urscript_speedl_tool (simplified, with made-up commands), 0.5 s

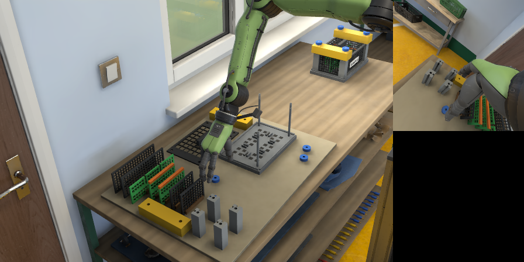R 17 861 1098, 0 100 0, -63 0 -78, 96, tips 15 -12 123, 24 105 124, 6 106 125, -10 40 76. Base. Camera 1037, -3 55 83, 100 6 0

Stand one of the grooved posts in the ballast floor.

speedl(in_tool([0.008, 0.034, -0.028, 0.00, 0.00, -0.03]), a=5)
rq_move(41)
set_thumb([0.000, 0.023, 0.002])
set_index([0.000, -0.030, 0.002])
set_middle([0.000, -0.024, 0.000])
set_ring([-0.001, 0.003, -0.008])
set_base([0.000, 0.000, 0.000])
